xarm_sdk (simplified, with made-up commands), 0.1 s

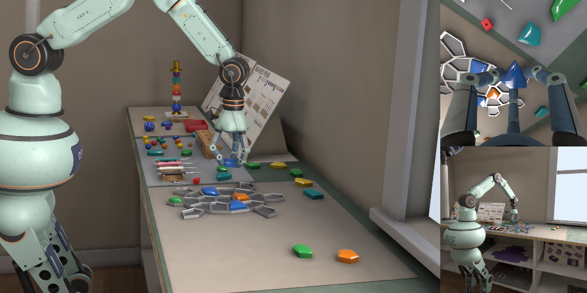R 526 -178 880, -1 1 -100, 99 13 -1, 37, tips 0 -26 146, 23 13 146, -23 13 146. Base. Camera 277 -1790 1362, 13 96 -26, 99 -13 2
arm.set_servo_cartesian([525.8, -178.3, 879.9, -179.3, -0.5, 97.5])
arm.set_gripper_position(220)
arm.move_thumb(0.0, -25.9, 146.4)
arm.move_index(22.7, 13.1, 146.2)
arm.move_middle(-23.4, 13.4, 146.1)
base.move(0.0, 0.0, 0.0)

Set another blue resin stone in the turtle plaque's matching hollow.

arm.set_servo_cartesian([541.8, -229.5, 866.0, -179.6, -0.3, 92.5])
arm.set_gripper_position(130)
arm.move_thumb(0.0, -20.0, 144.4)
arm.move_index(15.5, 8.7, 143.4)
arm.move_middle(-16.0, 9.0, 143.3)
base.move(-0.2, 0.0, 0.0)
